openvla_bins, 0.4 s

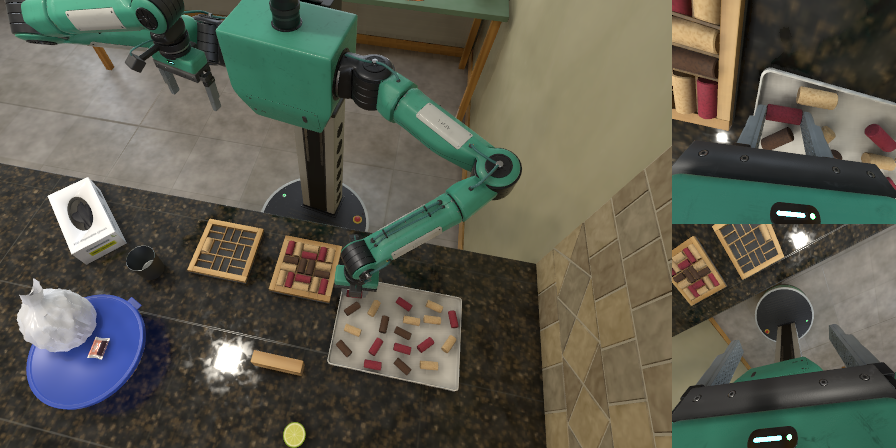R -328 -297 877, -1 50 87, -89 -40 22, 110. L 53 191 1066, -1 52 86, 99 10 -5, 44. Base. Camera 1049, 0 -50 -87

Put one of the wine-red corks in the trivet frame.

128 128 128 128 128 128 255 127 122 118 129 128 128 93 128 128 128
